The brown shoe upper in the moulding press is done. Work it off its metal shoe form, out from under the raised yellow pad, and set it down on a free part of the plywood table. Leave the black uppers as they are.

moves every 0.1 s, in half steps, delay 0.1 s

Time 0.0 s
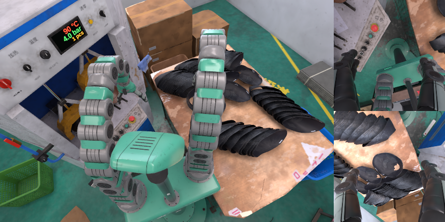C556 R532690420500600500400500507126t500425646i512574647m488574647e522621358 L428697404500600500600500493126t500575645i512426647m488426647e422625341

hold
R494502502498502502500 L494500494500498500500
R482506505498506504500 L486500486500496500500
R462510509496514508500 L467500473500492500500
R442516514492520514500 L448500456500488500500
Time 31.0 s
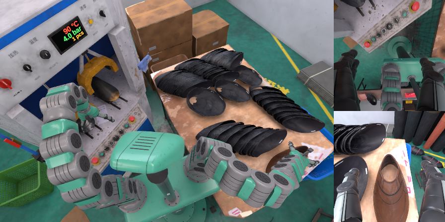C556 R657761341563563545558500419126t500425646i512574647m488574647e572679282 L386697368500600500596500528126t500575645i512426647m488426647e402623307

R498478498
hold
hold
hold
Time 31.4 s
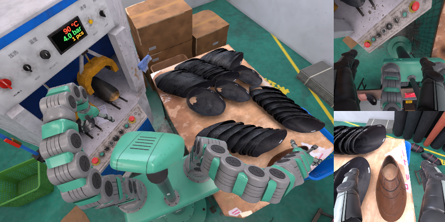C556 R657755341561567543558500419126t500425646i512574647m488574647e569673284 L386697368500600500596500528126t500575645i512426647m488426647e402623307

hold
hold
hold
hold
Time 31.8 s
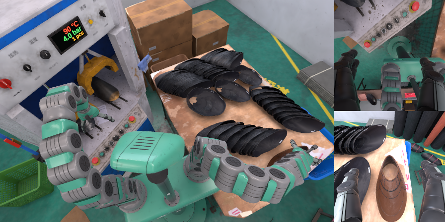C556 R657755341560567543558500419126t500425646i512574647m488574647e569673284 L386697368500600500596500528126t500575645i512426647m488426647e402623307

hold
hold
hold
hold
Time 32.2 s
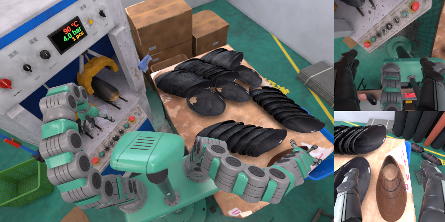C556 R657755341560567543558500419126t500425646i512574647m488574647e569673284 L386697368500600500596500528126t500575645i512426647m488426647e402623307

done
